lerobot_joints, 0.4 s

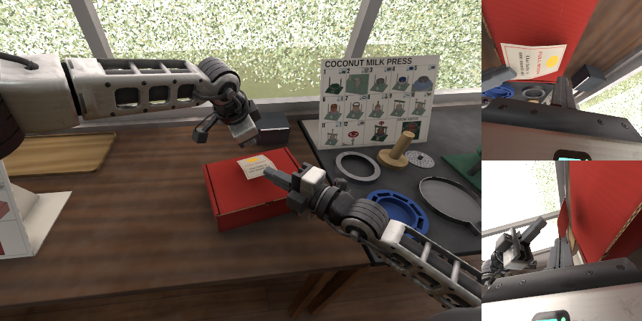R joints -20 41 -9 127 -145 14 -90, 426 -183 141, 86 49 -16, -14 -8 -99, 0. L joints 97 -5 -106 66 -86 50 -14, 518 -164 176, 27 -39 -88, 96 11 25, 0. Torso joints 373. Base. Head -16 44. Camera 119 -23 510, 69 -20 -69, -28 -96 0
{"right_j1.pos": -20.4, "right_j2.pos": 41.3, "right_j3.pos": -8.6, "right_j4.pos": 127.3, "right_j5.pos": -145.3, "right_j6.pos": 13.7, "right_j7.pos": -90.5, "right_grip.pos": 0, "left_j1.pos": 96.6, "left_j2.pos": -5.3, "left_j3.pos": -105.6, "left_j4.pos": 66.3, "left_j5.pos": -85.9, "left_j6.pos": 50.5, "left_j7.pos": -13.6, "left_grip.pos": 0, "t1.pos": 372.6, "forward.pos": 0.0, "left.pos": 0.0, "turn_left.pos": 0.0, "pan.pos": -16.3, "tilt.pos": 43.8}

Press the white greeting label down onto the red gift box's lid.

{"right_j1.pos": -19.7, "right_j2.pos": 46.0, "right_j3.pos": -11.9, "right_j4.pos": 123.6, "right_j5.pos": -142.5, "right_j6.pos": 7.4, "right_j7.pos": -90.9, "right_grip.pos": 0, "left_j1.pos": 93.8, "left_j2.pos": -6.2, "left_j3.pos": -107.4, "left_j4.pos": 65.1, "left_j5.pos": -87.8, "left_j6.pos": 48.0, "left_j7.pos": -13.2, "left_grip.pos": 0, "t1.pos": 372.6, "forward.pos": 0.0, "left.pos": 0.0, "turn_left.pos": 0.0, "pan.pos": -16.2, "tilt.pos": 43.8}
